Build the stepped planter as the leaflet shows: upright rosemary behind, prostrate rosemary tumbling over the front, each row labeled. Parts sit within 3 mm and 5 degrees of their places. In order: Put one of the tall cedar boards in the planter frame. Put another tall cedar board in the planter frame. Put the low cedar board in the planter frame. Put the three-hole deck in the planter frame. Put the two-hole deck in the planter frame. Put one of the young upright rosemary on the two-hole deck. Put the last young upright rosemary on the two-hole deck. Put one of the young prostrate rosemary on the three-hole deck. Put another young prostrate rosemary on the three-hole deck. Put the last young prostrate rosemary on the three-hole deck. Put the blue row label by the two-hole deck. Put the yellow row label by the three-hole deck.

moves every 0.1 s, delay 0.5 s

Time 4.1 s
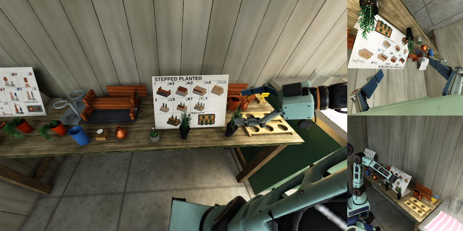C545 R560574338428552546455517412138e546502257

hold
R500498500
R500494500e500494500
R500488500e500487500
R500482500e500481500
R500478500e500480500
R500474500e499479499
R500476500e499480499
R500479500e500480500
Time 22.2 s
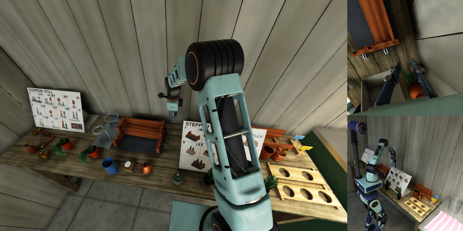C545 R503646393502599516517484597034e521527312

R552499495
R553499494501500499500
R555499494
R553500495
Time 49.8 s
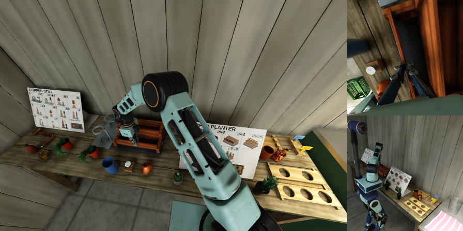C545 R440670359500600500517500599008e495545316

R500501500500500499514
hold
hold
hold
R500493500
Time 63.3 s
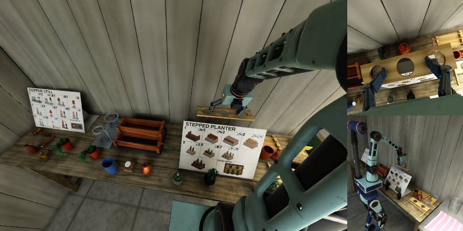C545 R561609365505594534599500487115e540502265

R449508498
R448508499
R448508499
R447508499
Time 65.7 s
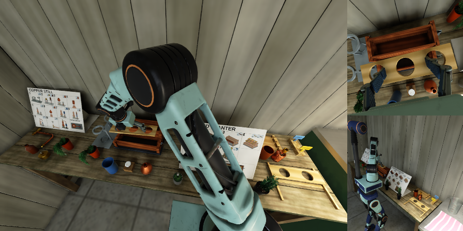C545 R441647364505594534599499488115e492529298

R500509499
R500503500
R501501500
hold
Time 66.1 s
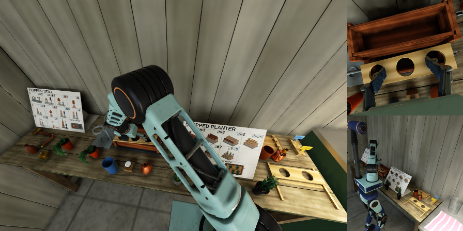C545 R440666364504594534599500488115e485538301

hold
hold
R501499504499499501500
R503499508
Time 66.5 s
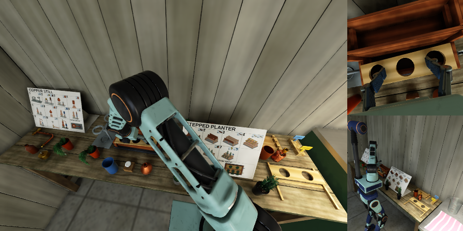C545 R440669364504594534599500488115e483539301

R504500507499500501500
R504501504499502501500
R502501504499503501500
R501502506498503500500
R501503507497502500500
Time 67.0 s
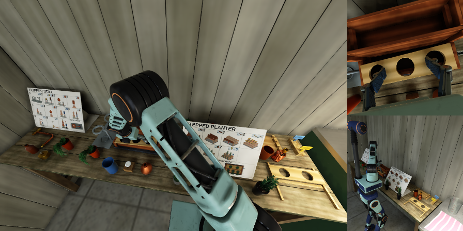C545 R440669364504594534599500489115e484539302

R500502507497502501500
R499503504498501501500
R499505501
R500507499502500500500
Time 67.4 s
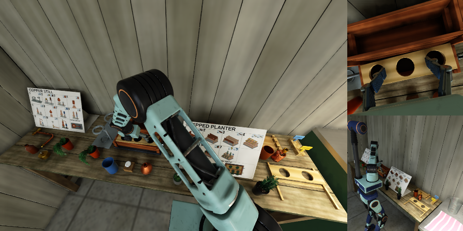C545 R441670367503595532599501487115e486540304

R500507499504500499500
R499507499504500499500
R499506499
R500504500501500500500
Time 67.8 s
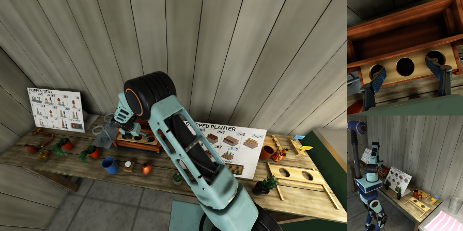C545 R441671369503596528599501484115e487543308

hold
R500501500
hold
hold
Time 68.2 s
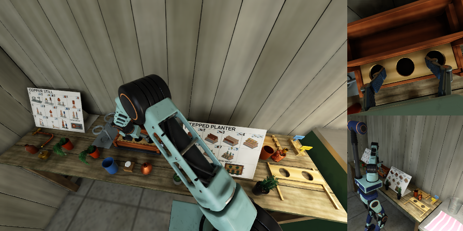C545 R441674369504595532599501484115e484544306

R500501500500500500523
hold
hold
hold
hold
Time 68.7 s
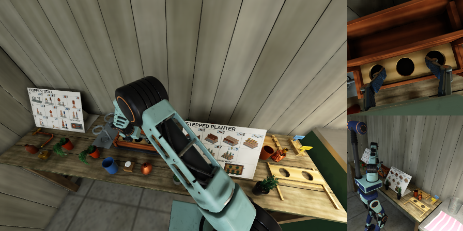C545 R441675369504594533599501484115e483545306

R500500500
R500494498
R500483496
R501472495
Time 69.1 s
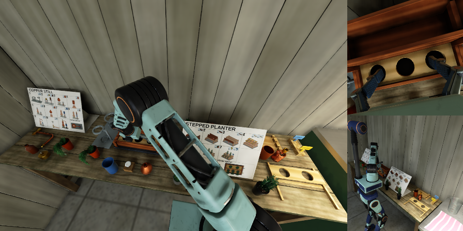C545 R441675369504594533599501484138e483545306

R503463497
R511461501
R525463503
R537467506
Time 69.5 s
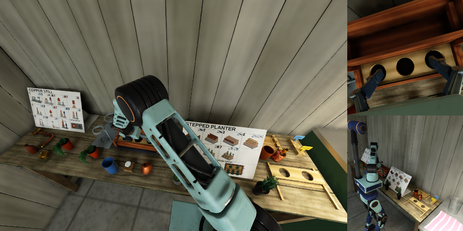C545 R441672368504594533599501484138e484542304

R542470506
R544472506500500499460
R544473506500500499460
R544472506499500499460
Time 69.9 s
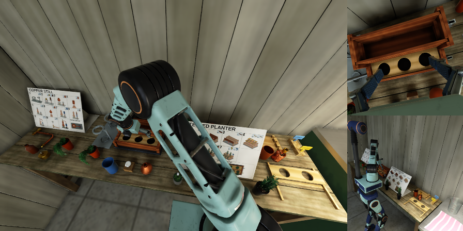C545 R445658368504594534599502484138e489534301

R545472507499500499460
R545473507500500500468
R545472506
R546472506499501499500
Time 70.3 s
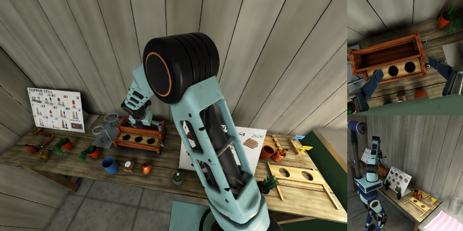C545 R463644370504594534599502484137e503522298

R545472506499501499500
R544473507
R545472506
R545474505
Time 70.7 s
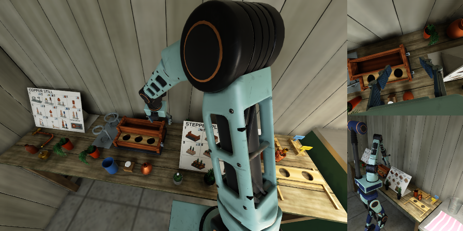C545 R483632373503594534599502485090e517514292

R546475505
R547477502
R548479499
R550483496
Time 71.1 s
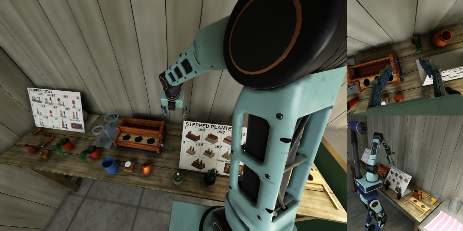C545 R503620376504594534599502484090e528508285

R551486494
R552490491
R551495488
R551498485
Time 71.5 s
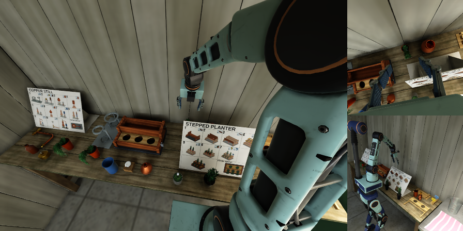C545 R523609377504594534599502484090e535505277

R550501483
R549505480
R547508479
R546510478
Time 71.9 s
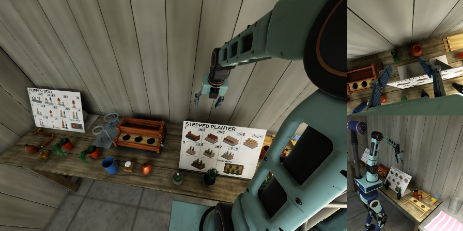C545 R546603374504594534599501485090e539503271

R547511477
R546512476
R547512476
R547511476
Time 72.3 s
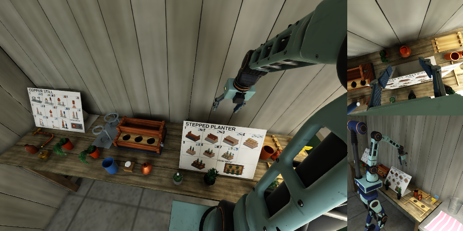C545 R568604367504594534599501484090e542502266

R547511476
R545511477
R547512476
R546512477
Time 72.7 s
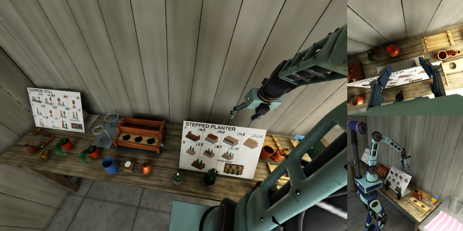C545 R588609357504594534599501484090e545503265

R546511477
R546511477
R546511476
R546511477
